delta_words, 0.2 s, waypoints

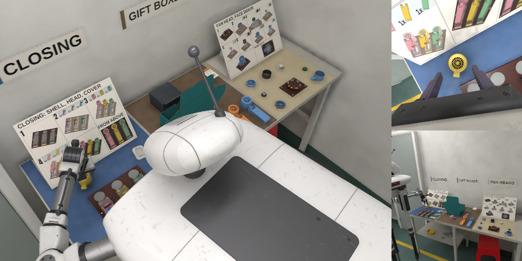R -437 1199 788, -16 94 29, 90 1 44, 70. Base. Camera 1283, 1 76 65, 100 -1 0

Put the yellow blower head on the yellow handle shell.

R down 11 away 8 tipaway 0 B500500500
